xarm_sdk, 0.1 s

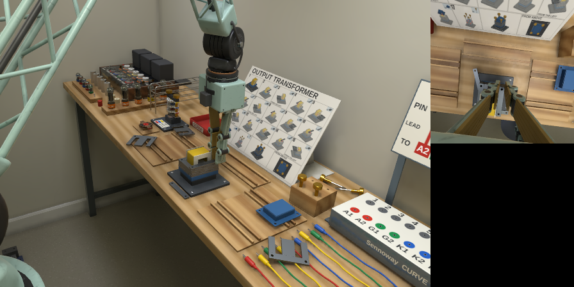R 701 312 93, 1 0 -100, -2 -100 0, 15. Camera 104 -513 639, 52 73 -45, 83 -56 5
arm.set_servo_cartesian([700.6, 312.4, 92.9, -179.8, -0.4, -0.9])
arm.set_gripper_position(71)

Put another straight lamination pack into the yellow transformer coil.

arm.set_servo_cartesian([700.6, 312.4, 93.1, -179.8, -0.4, -0.9])
arm.set_gripper_position(126)
